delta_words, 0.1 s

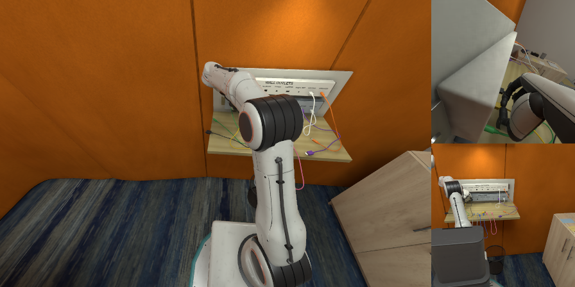R 147 488 682, 9 96 27, 98 -4 -17, 0, tips 25 58 153, 29 77 156, 10 64 89, -15 61 80, -31 59 72. Base. Camera 1418, 0 74 67, 100 0 0

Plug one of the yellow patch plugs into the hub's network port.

R up 1 away 11 ccw 1t501508496i498490495m500499503r500499501l501499501
